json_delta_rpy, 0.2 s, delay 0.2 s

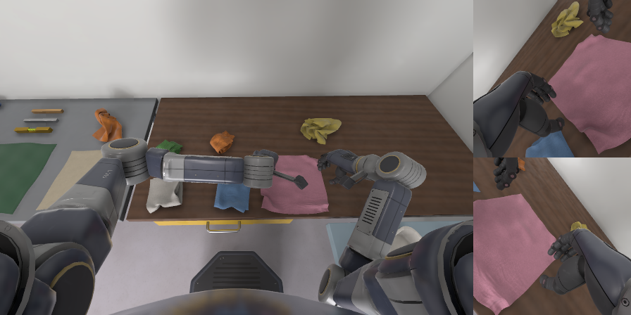R 409 -310 884, 0 0 -100, 93 37 0, 40, tips 15 19 124, 21 75 125, 4 75 125, -12 75 122, -28 77 109. L 409 -104 884, 0 0 -100, -94 35 0, 41, tips 15 -19 124, 21 -74 125, 4 -74 125, -12 -75 122, -28 -77 109. Base. Head 0 57. Camera 103 -1 1470, 54 0 -84, 0 -100 0

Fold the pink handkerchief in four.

{"right": {"position": {"x": 2.2, "y": 1.3, "z": -12.1}, "rotation": {"roll": 0.1, "pitch": -0.1, "yaw": -3.8}}, "left": {"position": {"x": 3.0, "y": -1.4, "z": -12.1}, "rotation": {"roll": 0.0, "pitch": 0.2, "yaw": 4.0}}}
